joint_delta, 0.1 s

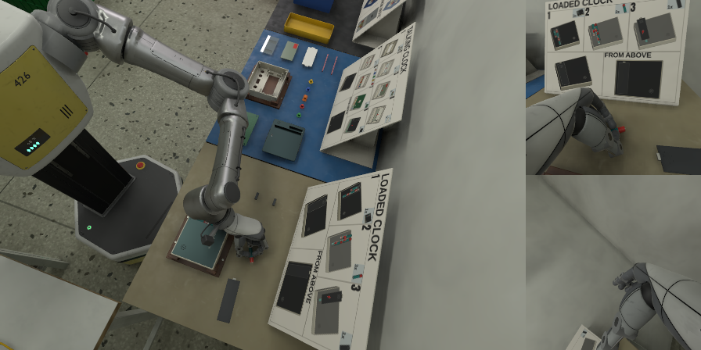R joints 160 32 130 144 -55 -80 -61, 484 -343 1196, 80 59 -14, 58 -81 -6, 104, tips 9 -10 133, 25 112 135, 7 113 135, -11 113 131. L joints 60 30 -58 93 -157 79 -65, 702 0 796, 30 -42 -86, -81 -59 0, 0, tips 18 -40 122, 19 -60 123, 7 -47 73, -11 -44 65. Torso joints 634. Camera 733 -98 1585, -14 39 -91, 88 46 7

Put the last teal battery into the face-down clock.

L506503503506508508498501t500498499i501502499m500500499r500500499
